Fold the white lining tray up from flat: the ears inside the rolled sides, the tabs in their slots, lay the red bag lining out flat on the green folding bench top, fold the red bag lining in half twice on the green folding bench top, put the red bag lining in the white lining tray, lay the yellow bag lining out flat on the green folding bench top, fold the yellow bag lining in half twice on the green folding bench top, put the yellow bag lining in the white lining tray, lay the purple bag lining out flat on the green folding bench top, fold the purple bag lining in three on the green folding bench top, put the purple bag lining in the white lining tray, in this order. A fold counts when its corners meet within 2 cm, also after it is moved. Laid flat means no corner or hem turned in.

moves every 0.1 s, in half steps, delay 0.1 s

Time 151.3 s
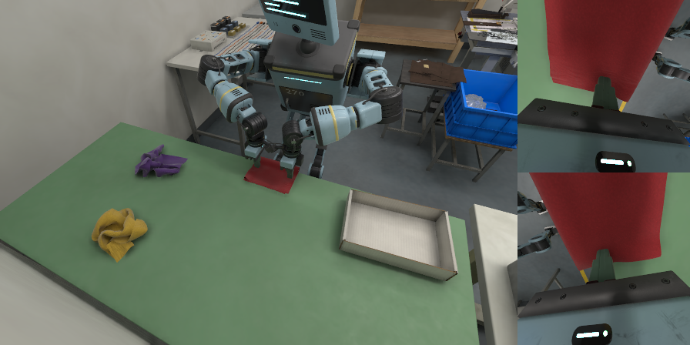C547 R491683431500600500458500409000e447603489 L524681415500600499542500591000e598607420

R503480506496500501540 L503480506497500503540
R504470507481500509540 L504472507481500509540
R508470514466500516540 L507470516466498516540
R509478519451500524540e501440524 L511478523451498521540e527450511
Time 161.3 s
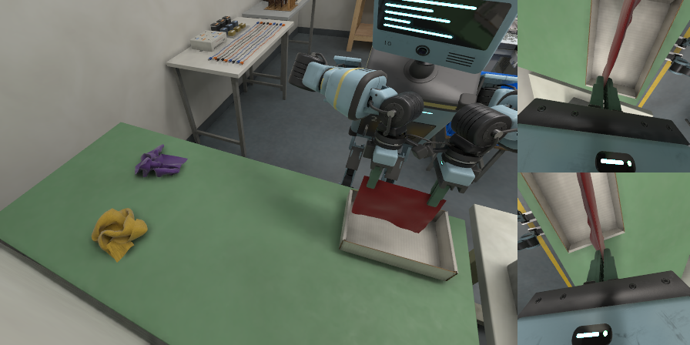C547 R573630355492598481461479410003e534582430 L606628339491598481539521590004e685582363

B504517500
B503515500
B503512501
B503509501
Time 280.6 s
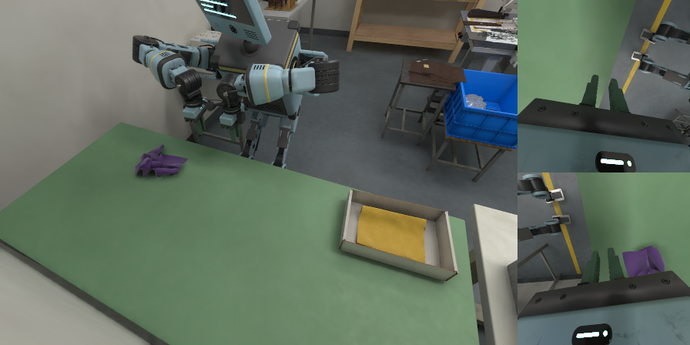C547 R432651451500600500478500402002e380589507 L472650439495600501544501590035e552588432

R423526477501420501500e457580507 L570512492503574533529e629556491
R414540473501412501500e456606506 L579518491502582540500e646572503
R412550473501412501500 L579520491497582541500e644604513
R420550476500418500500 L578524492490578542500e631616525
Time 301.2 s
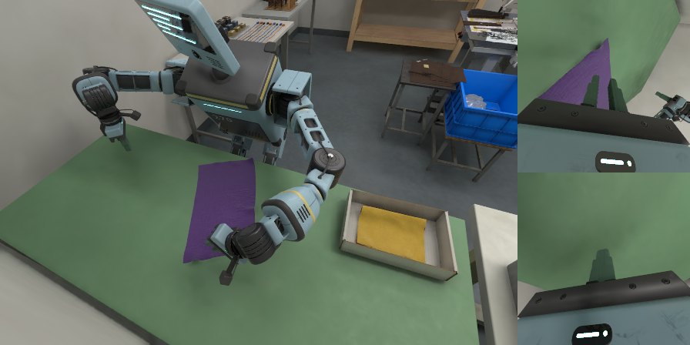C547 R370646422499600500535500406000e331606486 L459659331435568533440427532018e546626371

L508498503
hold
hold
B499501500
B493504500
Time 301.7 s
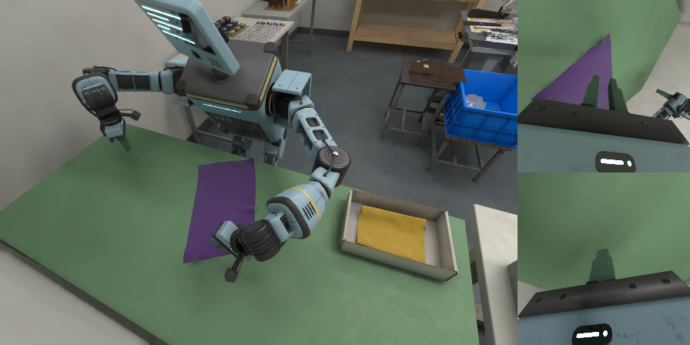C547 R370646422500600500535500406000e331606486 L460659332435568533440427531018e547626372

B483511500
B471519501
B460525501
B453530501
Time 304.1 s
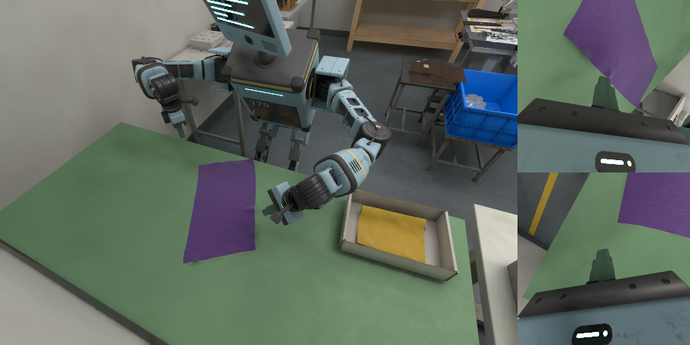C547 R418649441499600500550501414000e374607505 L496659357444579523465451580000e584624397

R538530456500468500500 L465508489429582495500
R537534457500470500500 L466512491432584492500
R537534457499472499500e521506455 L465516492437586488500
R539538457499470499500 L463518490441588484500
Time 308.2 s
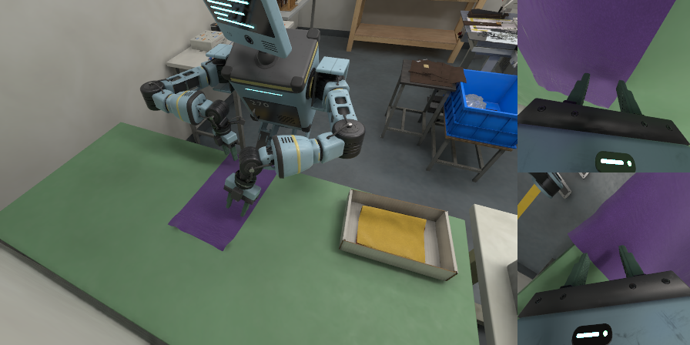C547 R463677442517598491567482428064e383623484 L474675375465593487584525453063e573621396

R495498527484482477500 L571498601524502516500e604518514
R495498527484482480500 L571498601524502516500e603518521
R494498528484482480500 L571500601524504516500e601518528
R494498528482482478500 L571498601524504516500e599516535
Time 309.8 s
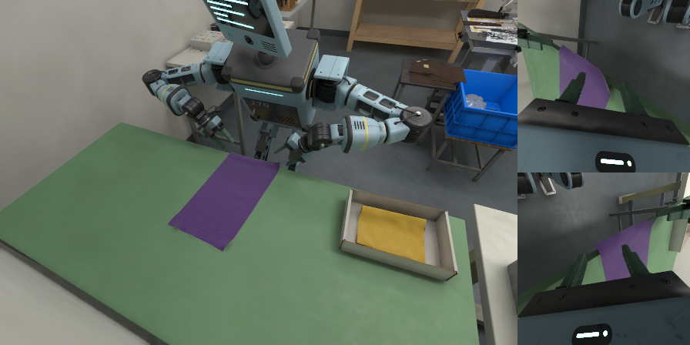C547 R459675458562573472567432470064e370632527 L515673433438573528567568470064e627628420

hold
R499500501
hold
hold
hold
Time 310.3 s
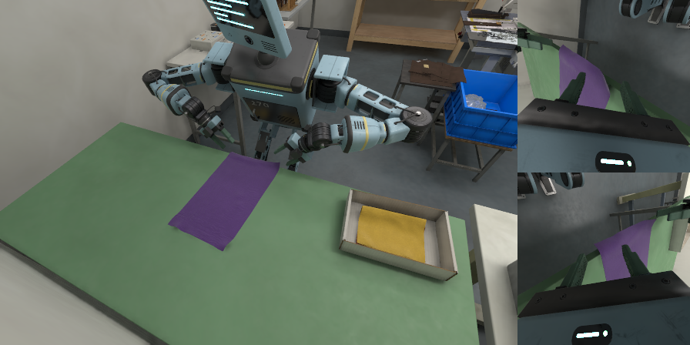C547 R459675459562573472567432470064e370632527 L515673433438573528567568470064e627628420

R506514497 L501514499501500501500
R513528496499500499500 L501528499
R524544494499500496500 L502544496501500504500
R531550490499500496500 L496550498501500504500
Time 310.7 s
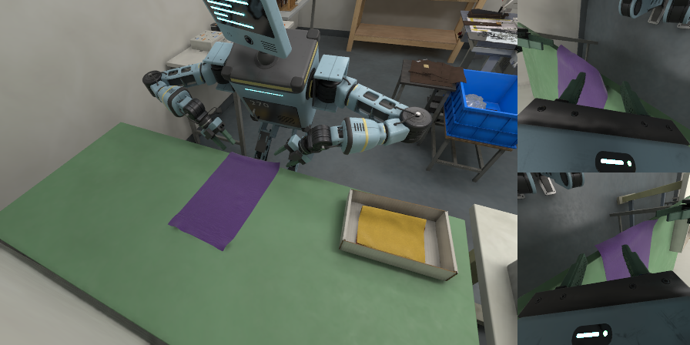C547 R461678458563572472566431471064e370635525 L515677433437572528566569470064e627630421

R537542481497500497500 L480542502e481514482
R537524476499500499489 L463524507501500501492
R529504481 L462504509
R520488492500500500473 L473492512500500500476
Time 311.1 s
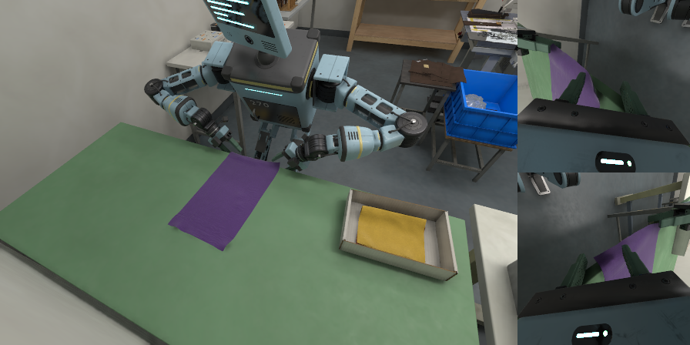C547 R469686454565571471565429471056e373641516 L510685433436571529565571471056e621633416

R508482500 L488484508
R500482503500500500481 L498482504500500500481
R494488503 L506484500
R493492501500500500478 L507490496500500500475
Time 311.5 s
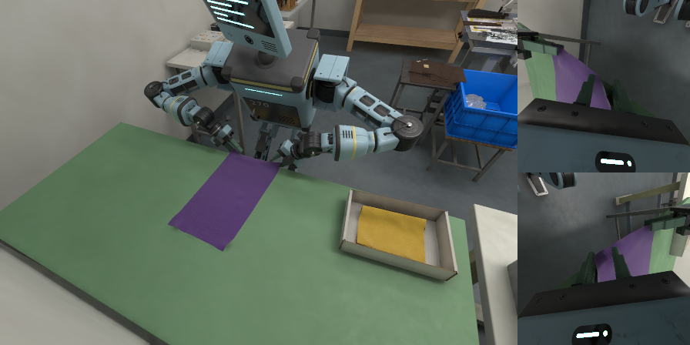C547 R470682454565571471565429471020e372640515 L508681435436571529565571471023e620632415

R490496501e495490510 L507496493
R490500501e495490510 L507500493
R490502501e497492508 L507500493
hold
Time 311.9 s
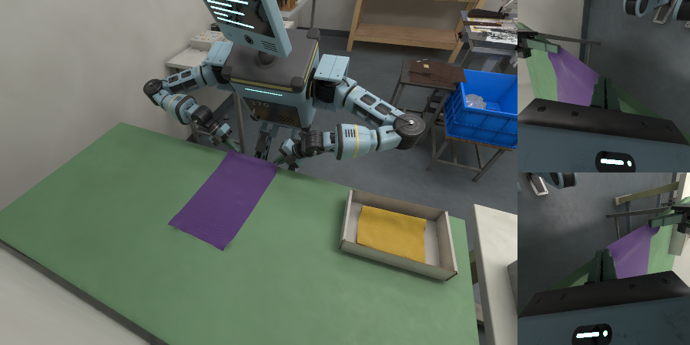C547 R469682454565570471564429471002e372638517 L509680434436571529564571471002e622632416

R493502501 L506502495
hold
hold
hold
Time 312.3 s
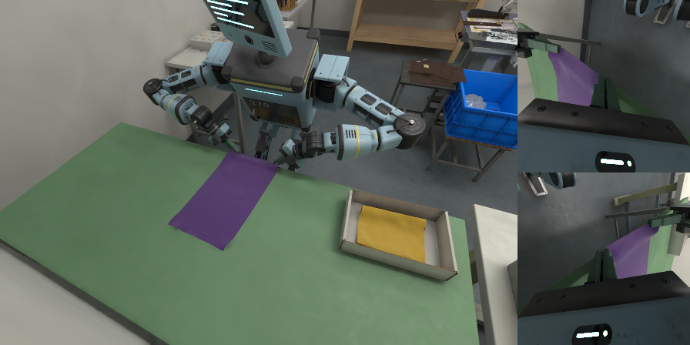C547 R468682454565570471564429472002e372638517 L509681434435570530564571471002e622632416

R493492498507510490500 L500490492511490500500
R490480493516522476500 L496478487528478504500
R488464484531536460500 L489464480549466503500
R485452476543544446500 L484452471568458502500
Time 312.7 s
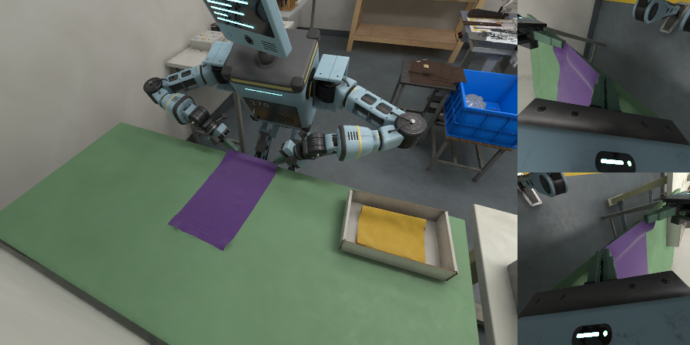C547 R468677452572562469546424455002e371638521 L508676432430562534565576495002e623632418

R478444465547546439500 L479444460578458501500
R473442460551546438500 L474442453581460501500e493502496
R469438455556544437500 L469440447584462498500
R466438450557542435500 L465440440585466494500
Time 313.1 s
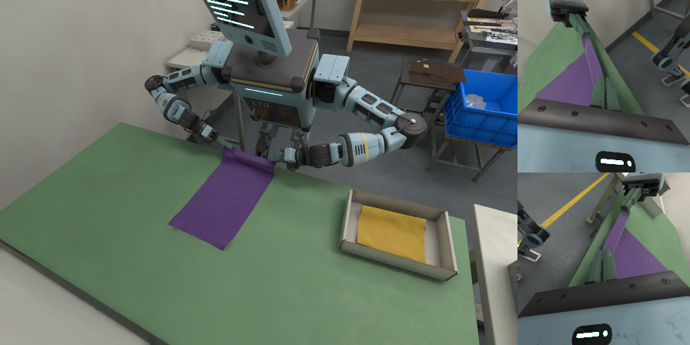C547 R463667445583543463500435424002e371638525 L503666424420543541559565548002e623633418

R461438441561536437500e500504497 L462440431587472487500
R457440434564532437500e500500483 L456442424588476483500e454522469
R458454432568530444500 L456456424583478477500e448536472
R459474437572530451500e502500473 L460476428577480468500e446540474
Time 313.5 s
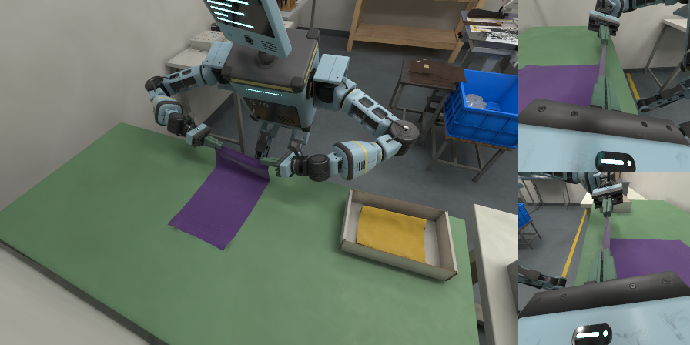C547 R454654430587522455456493411002e371638523 L493653407414522546549507587002e613638411

R462496439578530460500 L461498432575480457500e441526473
R465516442582528467500e501486463 L462518437571480447500e439514473
R466526447580528477500e503478459 L466528441562478444500
R473534451578528484500 L472534447554476441500
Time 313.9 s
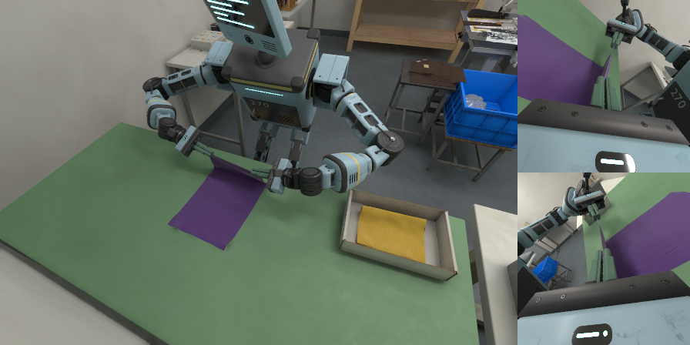C547 R447656418583528452445552435002e372636515 L485655394416528547528448581002e600641405

R474540453578530490500 L476538448548472438500
R476548451579532491500 L479548448546468435500
R477556453577534494500e515452437 L482558451541466439500
R481562457568536496500e520454434 L486562456537464443500
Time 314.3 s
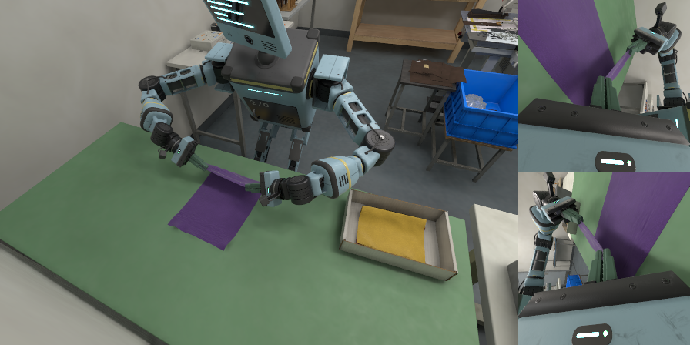C547 R443664409576546455441578480002e373630506 L481663384423547544487422562002e591635400

R487554466554530499500 L491554464528470454500
R492540477538522500500 L495540474518478467500
R495524489523514501500 L498524486509486480500
R496508496 L500508494503494492500
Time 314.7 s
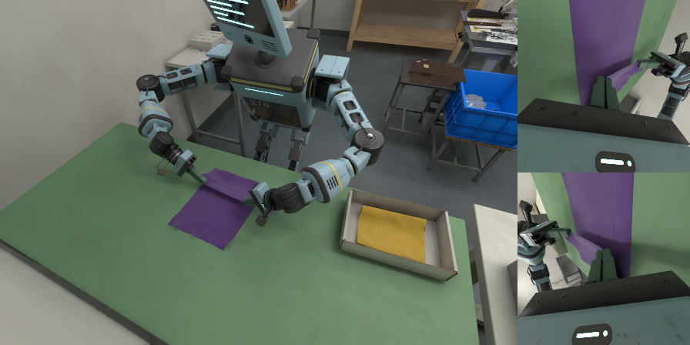C547 R440675402569561460442579519002e377623495 L479674378431561540454421541002e582631397

L501500499
hold
hold
hold
R494504497503498500500 L500502497500496497500
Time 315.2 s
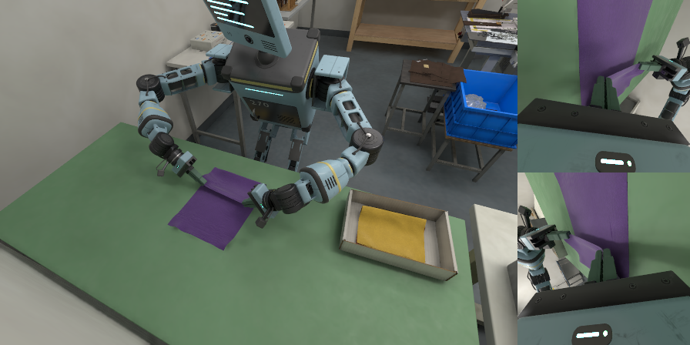C547 R440675401568562460442578522002e378622494 L478674377432562539452422540002e581630397

R489508491507498502500 L497508494502492493500
R482514481511498503500 L492514488503486489500
R477516475513498505500 L488518484503482486500e486486497
R481516477511500506500 L489514483503486489500e483486497
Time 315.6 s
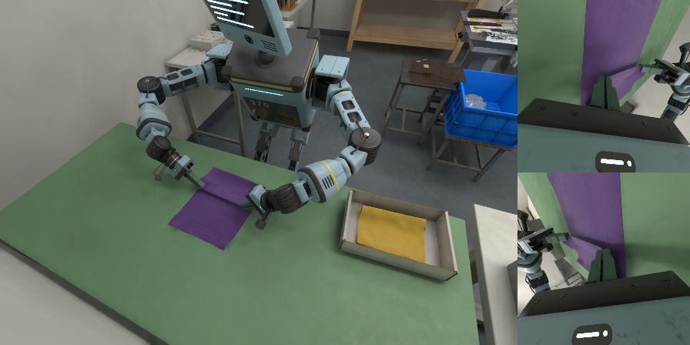C547 R438678398568565465440576526002e379623490 L477676376433565535444424534002e579630397

R486510483507502504500 L493510487500490492500
R493500490 L496500493
R496496498501500501516 L500496497499500499516
R494492505 L507492499500500500500
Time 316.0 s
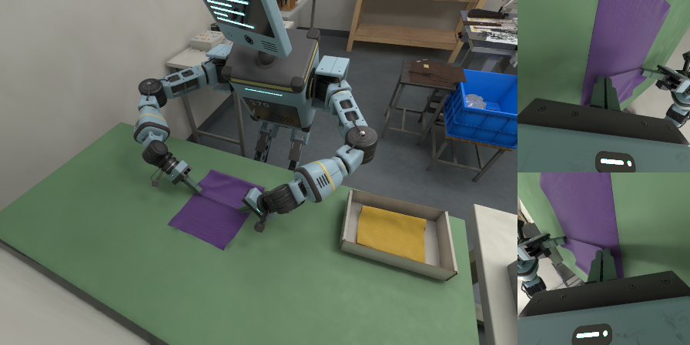C547 R435679395566568468439573530011e382623485 L475678373434569532438427530011e576628396

R490490510 L514492498
R478490518 L530494494
R465484524e484488526 L544490489
R465462524 L544472486
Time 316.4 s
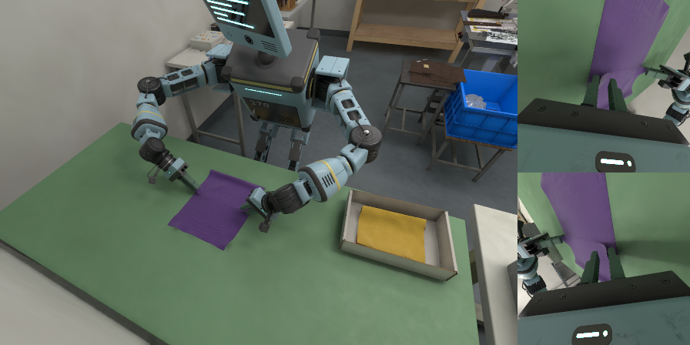C547 R430677398565568468439573530018e380621490 L481676372434568532438427530018e581627397

R474442519 L537452487
R486448511 L524446494
R494468505 L514456498e508472500
R499486501 L504472496
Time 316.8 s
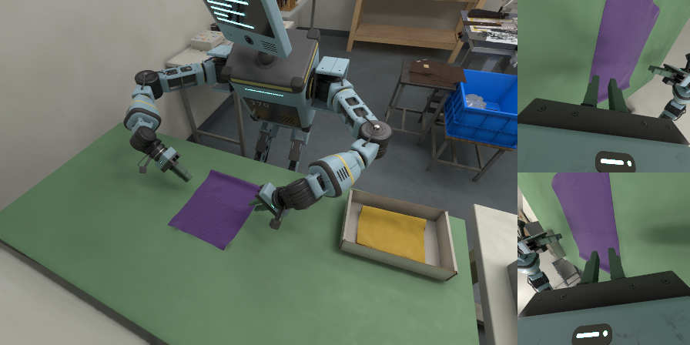C547 R427667401565568468438573530018e378617494 L487666370434568532438427530018e586622398

L501490499
hold
hold
R507498502487484510482 L497498506486516505482
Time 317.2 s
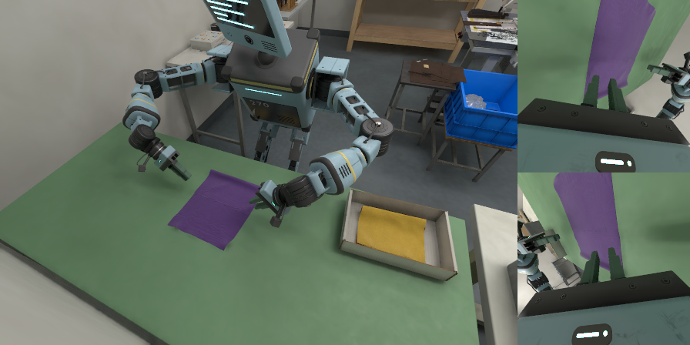C547 R426666401566568468439573530018e378617494 L487665370434568532438427530018e586621398

R513496505471466519500 L495498513469534510500
R520494506457446530500e501498499 L494496520449554516500
R524494508445432538500e503496494 L492494524434570521500
R527494508439422541500e503502494 L492494524431576523500
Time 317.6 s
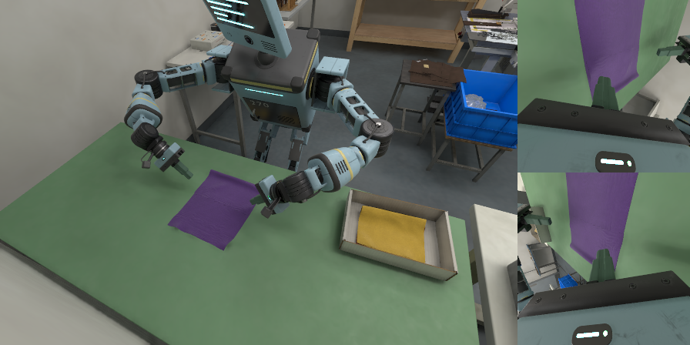C547 R430665402563572470422560483000e378616493 L486664374438572531465440572000e586622398

R527498508439420541500e503504494 L491496525431580523500
R527500508441418542500e505504490 L492500527431582521500
R528500509442416541500e505504490 L491502528433584519500
R527506511445416538500e505508490 L492506527436584519500
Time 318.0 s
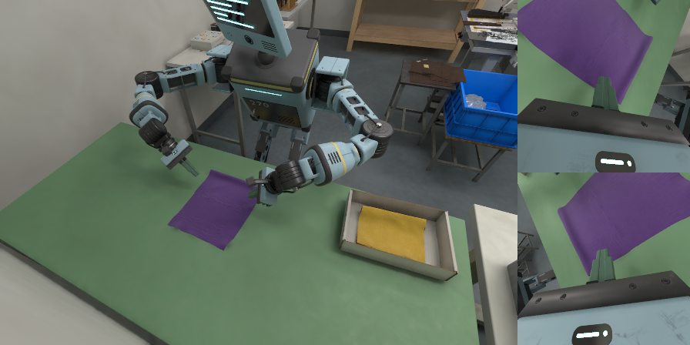C547 R436665404557578473441516421000e379618491 L484664379444578528525484596000e585623397

R527506508447414537500e506506489 L491506525439584519500
R527510508448414538500e507502487 L491508525440586518500
R527512508449412537500e507502487 L492510527442588517500
R527512508451410535500 L492512527442590517500
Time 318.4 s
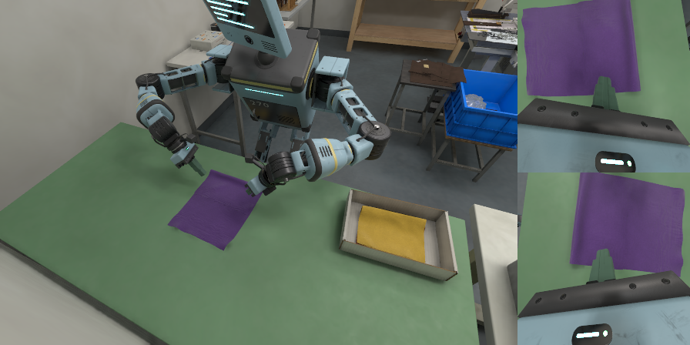C547 R442667406551583476502471404000e380618488 L482666385450583525576529559000e583624397

R525516509452410534500 L492518527443590515500e490508498
R527518508454408533500 L491518525446592515500e487504498
R525524509458412531500 L492522524450588514500e484508498
R520538506468432525500 L494540520463568510500e489518500
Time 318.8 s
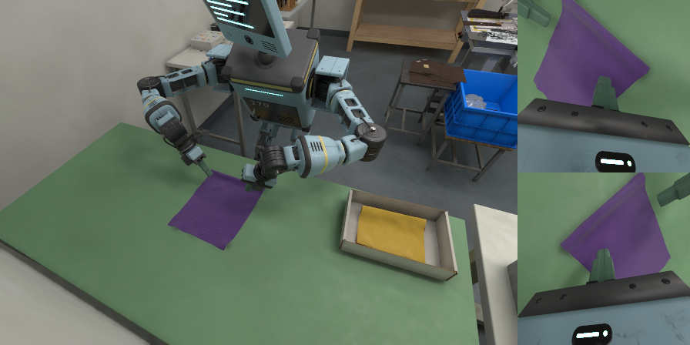C547 R448671408545587479566452443000e382621485 L481670390456587521587548485000e580626397

R511554503480456516500 L495554513476544506500
R506554500490478507500 L498552507489522503500
R501540501497492503500 L501538501
R504520510 L505522509
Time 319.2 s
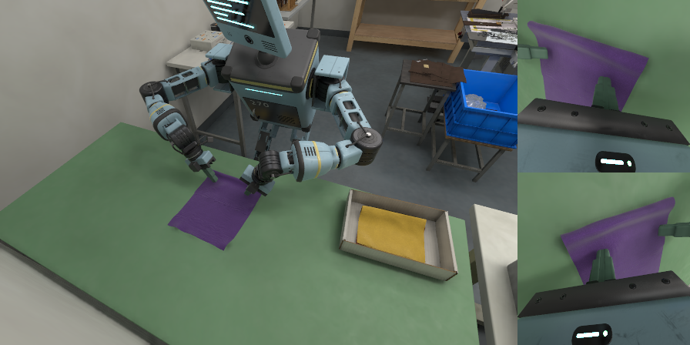C547 R449681409543588480580453463000e383626484 L480680392458588520580547462000e579631397

R511508523 L511508523
R520504544e488494517 L523506547
R531504565e484490526 L533506567e538494505
R537504577e482496531 L540506580501498499500
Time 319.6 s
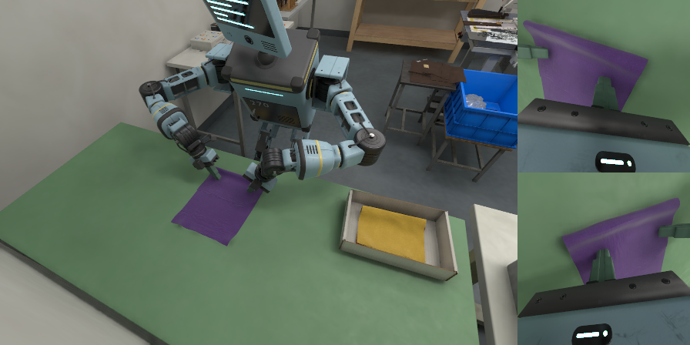C547 R452681415543588480580453463000e382625486 L483680399457588520580547462000e582631397

R537504577e484498529 L539506579
R531504565501498499500e489500521 L532506566501498499500
R521506546e494496511 L524506549
R512506524e497500506 L513506529
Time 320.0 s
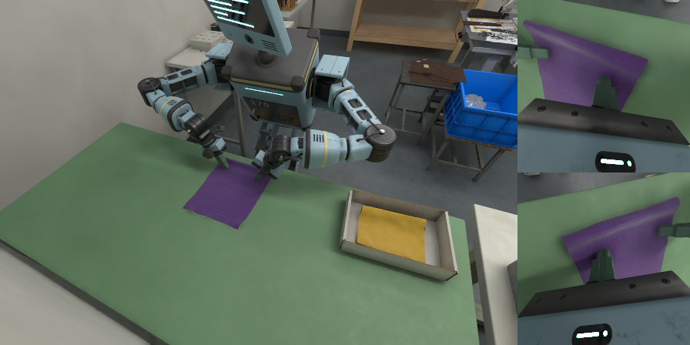C547 R460681431543588480580452464000e378624492 L491680414457588519580547463000e592629400

R504506510501500501500
hold
hold
hold
R505506511 L507506510
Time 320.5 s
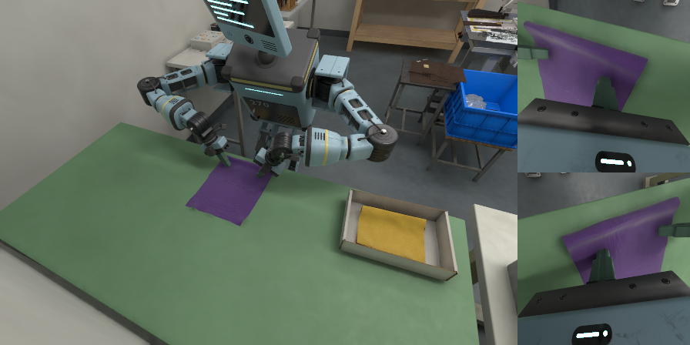C547 R460681432543588480581452465000e378624492 L491680416457588519580547463000e592629400

R512506522503502500500 L512506522
R520506536 L522506535
R526506545501502501500 L527506543501502499500
R523506542 L524506540
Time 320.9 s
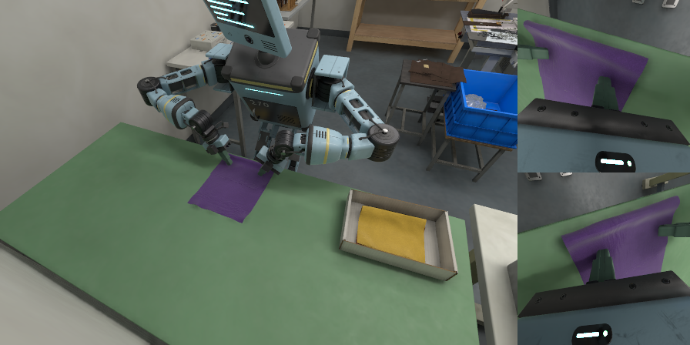C547 R463681437543588480580453464000e378624493 L494680421457588519580547463000e595630401

R516504532 L518504530
R508494517501502499500 L509494516
R501482510500502497540 L510482507501500501540
R491470522496500490540 L525470506504498510540
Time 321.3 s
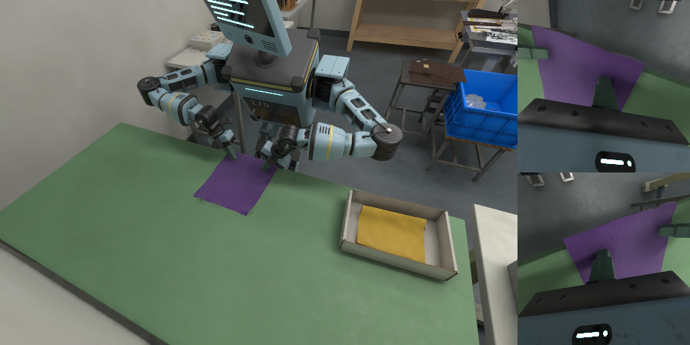C547 R466680443543588480580452463000e377624494 L497679426457588520580547462000e598629402

R480468540492498480540 L549466511509498519540
R470478561487498468540e458508633 L573476519515498530540
R464488573483498464536 L586486521519500537538
R470494564484498468500 L577492518516500532500
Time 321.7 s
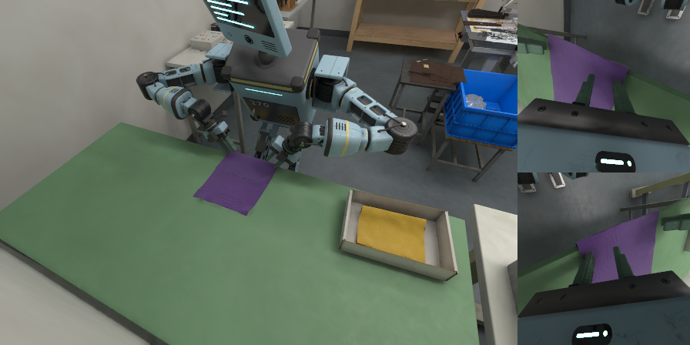C547 R461675452558578474571437468049e370626520 L509674428443578526571563468048e622630416

R479496545489498477500 L552494511511498523500
R488500522496498487500 L525500504
L508502500503500503500
hold
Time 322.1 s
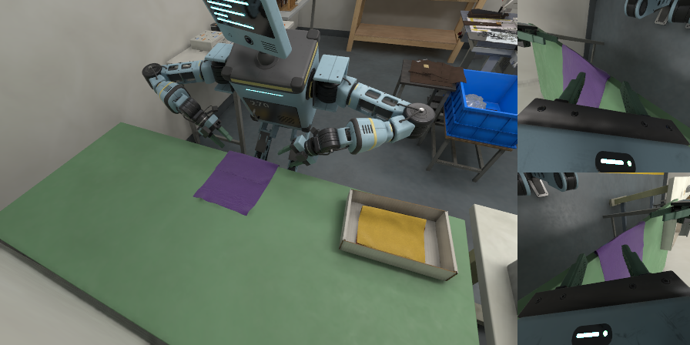C547 R457674460568566469561425473064e369627534 L519673430432567530562574473064e632628427

hold
R506512497501500501500 L496512504
R511526495501500504500 L490526504497500497500
R517542489503500506500 L483542505497500494500e478512477
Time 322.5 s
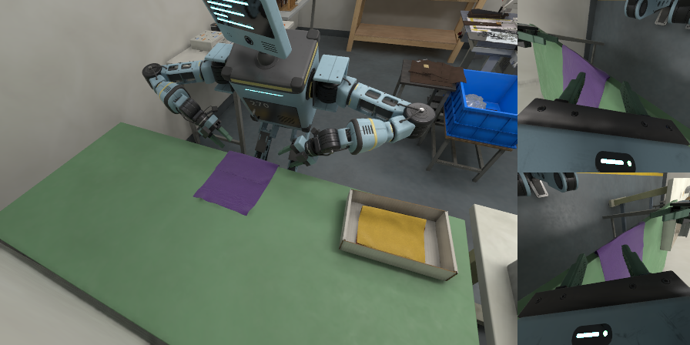C547 R458676460568567470561426473064e369628532 L518675431432567530562574473064e631629425

R524550485504502507500 L476550509496500493500e467516468
R533540480 L466540510497500494500
R536524474500500503491 L459524512500500497490
R530506480 L466508510
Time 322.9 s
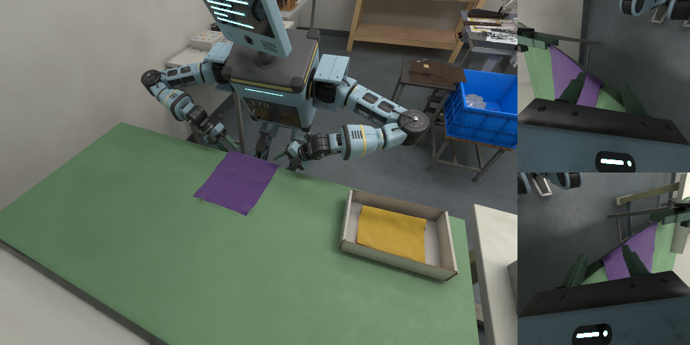C547 R464684456565570471564429471063e370633519 L512683433435571529564571471064e623634418

R523494489500500500481 L477494511500500500476
R511486497 L490486507
R503484503500500500481 L500484503499500499481
R497488503 L504488499
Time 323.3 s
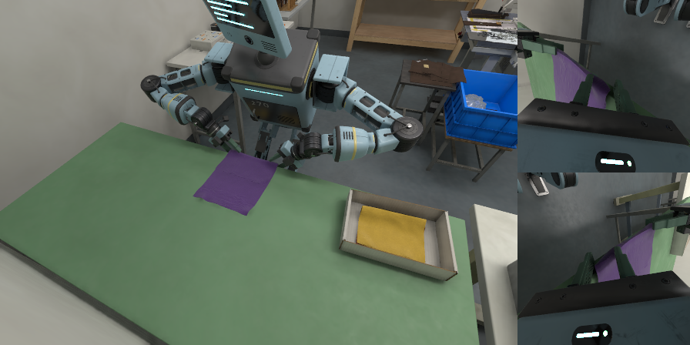C547 R468683454565570471564429471031e371633515 L508682435436571529565571471031e620634415

R493492501500500500490 L507492496500500500490
R490496501500500500490 L507496493501500501490
R489500503500500500493 L507500493499500501493
R490500501500500500494 L506502495500500500494
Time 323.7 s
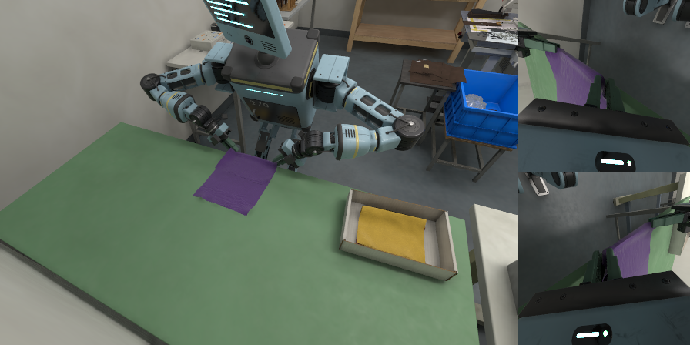C547 R467681455565570471564429471005e371632518 L509680434436571529565571471005e622633417

L504500496
R494502500
hold
hold
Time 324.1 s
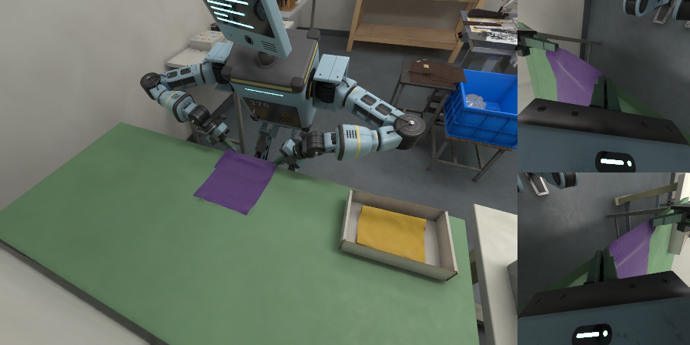C547 R466681455565570471564429472003e370632518 L510680433435570529564571471002e622633417

L503502497
R497500500503502500500 L502500496501498499500
R496492496509512489500 L499490493513488502500
R493480490518522475500 L495478489531476504500
R489462480531536457500 L489462480554464504500
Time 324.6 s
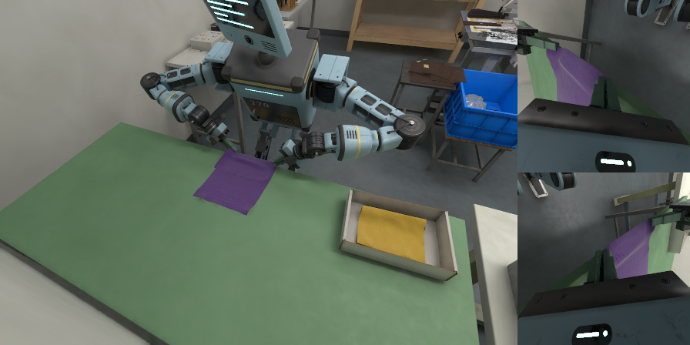C547 R466680454568567470558426465003e370632520 L509679432433568530565573480002e623633418

R485446470545544443500 L482448470572454503500
R479438460554546435500 L477440458582452502500
R474436453557544432500e501504516 L473436451586454501500e497500497
R469434444560540435500 L469436444589458498500e486500488
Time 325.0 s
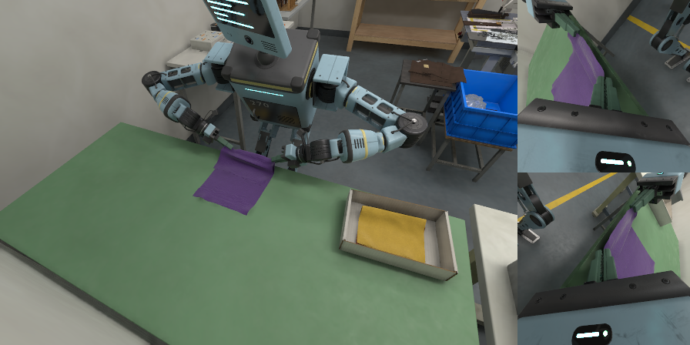C547 R462669447582547467511431429003e370633525 L505668426421547538560569539002e624633419

R465432437564536437500 L466436435591462494500
R462434428568530438500e505522476 L462436428591468491500
R458438424571526441500e511536468 L458440424590472487500e461528473
R457458422576524450500e514542459 L457458422587474476500e451536472
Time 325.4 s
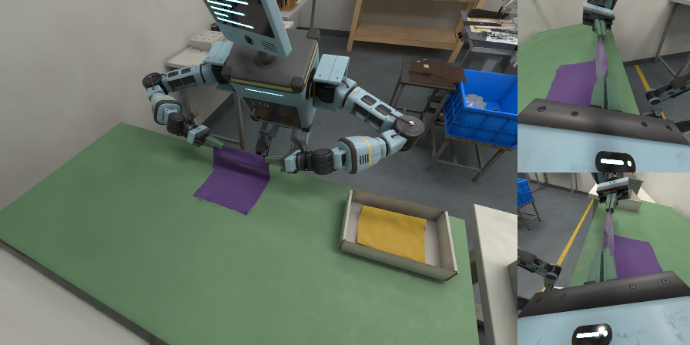C547 R455657435589527463471470409003e370635523 L499656414413527540547530583002e620634415

R457480422582524458500e513530452 L458482424584474464500e446536472
R461500427584524470500e510500447 L462502428578474457500e447516470
R465514434583522480500e507476444 L467516433572476454500e449490469
R468526437585524485500e509464442 L469526435569474448500e449468466
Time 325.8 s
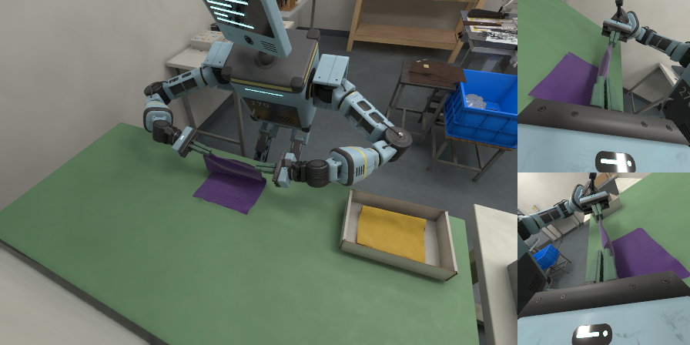C547 R446652416589524461454542422003e373638509 L489651396411525538526458587002e606639407

R469538438588528491500e512458439 L471538437567470442500e446460466
R473542443582532497500e513454441 L473544443557468441500e447456470
R477544453574532502500e516454444 L479544451548468443500e448456474
R483536467558526506500 L485536464535474456500
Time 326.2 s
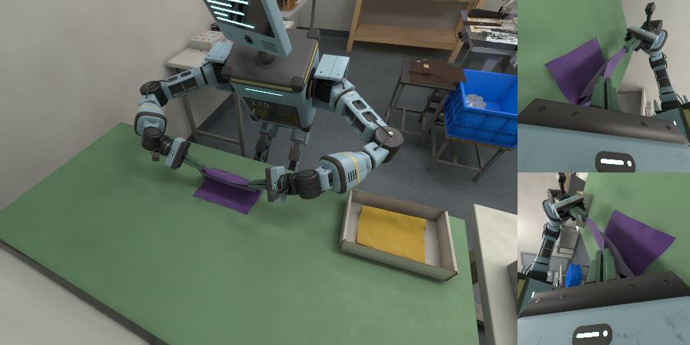C547 R440660404583542463446579471003e376629497 L483659383417543535484421559002e595631401

R488526476541520505500 L491526476524480467500
R493516487523510503500 L496516487512488481500
hold
hold
